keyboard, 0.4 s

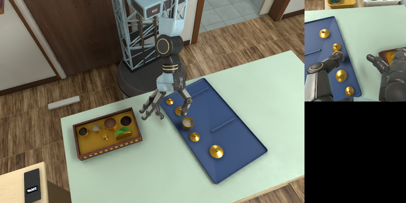R 56 821 450, 4 77 -63, -99 -3 -11, 68, tips 0 -47 176, 30 118 163, 0 45 178, -30 125 157. Camera 948, -3 85 53, 100 3 0

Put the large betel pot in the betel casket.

> d56 f34 i1 q4 index 0 -1 1
